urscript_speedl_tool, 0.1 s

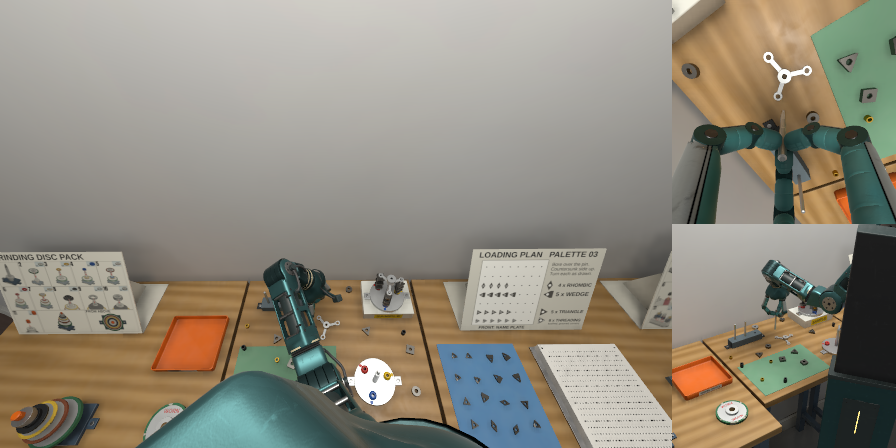R -76 755 371, 0 100 1, -85 0 -53, 3, tips 0 -11 136, 8 5 136, -8 5 136. Base. Head 50 46. Camera 1729, 0 72 69, 100 0 0

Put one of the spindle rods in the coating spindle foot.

speedl(in_tool([0.235, -0.081, -0.007, 0.00, 0.00, 0.00]), a=5)
rq_move(255)
set_thumb([0.000, 0.000, 0.000])
set_index([0.000, 0.000, 0.000])
set_middle([0.000, 0.000, 0.000])
set_base([0.000, 0.000, 0.00])
set_head([0.00, 0.00])
